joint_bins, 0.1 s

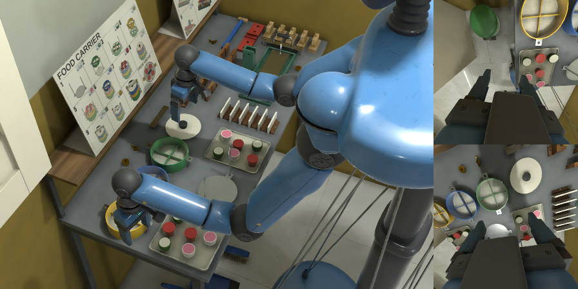R joints -15 38 67 -1 -100 14, 648 -67 1051, 8 0 -100, 2 -100 0, 94. L joints 21 17 95 0 -112 -27, 501 378 1015, 0 0 -100, -11 -99 0, 64. Torso joints 827. Base. Camera -142 965 2315, 36 -56 -74, -84 -54 0

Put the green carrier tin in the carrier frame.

128 120 128 126 149 125 146 123 123 125 128 137 116 146 128 128 128 128
